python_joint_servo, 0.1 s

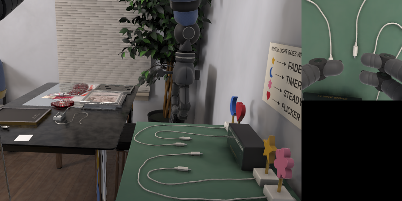R joints 30 124 -62 128 -52 8 90, 287 -720 112, 0 1 -100, 96 26 0, 24, tips 0 -24 159, 15 23 161, -15 23 160. Torso joints 720. Camera -594 -825 402, 94 22 -26, 24 -97 3
arm.servo_j([0.529, 2.156, -1.085, 2.228, -0.911, 0.141, 1.563])
arm.gripper.move(0.024)
arm.move_thumb(0.000, -0.024, 0.159)
arm.move_index(0.015, 0.023, 0.161)
arm.move_middle(-0.015, 0.023, 0.160)
torso.move(0.720)

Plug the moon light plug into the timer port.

arm.servo_j([0.529, 2.160, -1.106, 2.216, -0.897, 0.135, 1.542])
arm.gripper.move(0.025)
